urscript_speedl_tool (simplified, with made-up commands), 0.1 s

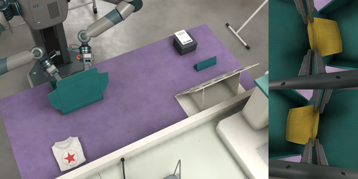R -330 1505 978, 58 64 -50, 30 -74 -60, 8. L -228 1505 1028, 6 64 -77, -30 75 60, 8. Base. Camera 1669, 2 84 55, 100 -2 0

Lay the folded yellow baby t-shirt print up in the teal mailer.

right: speedl(in_tool([0.004, -0.058, -0.031, 0.00, 0.00, 0.00]), a=5)
right: rq_move(239)
left: speedl(in_tool([0.013, 0.058, -0.028, 0.00, 0.00, 0.00]), a=5)
left: rq_move(239)
set_base([0.000, 0.000, 0.00])
